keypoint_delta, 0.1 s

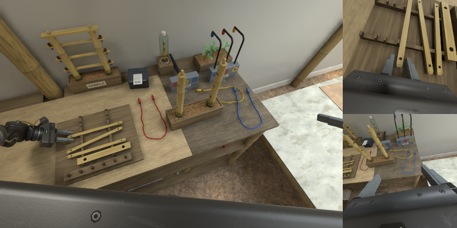R 481 397 266, -32 61 72, 92 0 40, 110. L -513 768 357, 66 72 22, 32 0 -95, 29. Base. Head 5 57. Camera 795, 0 84 54, 100 0 0

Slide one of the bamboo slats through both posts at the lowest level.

R500500500 L500500499491500528510500473 B500500500
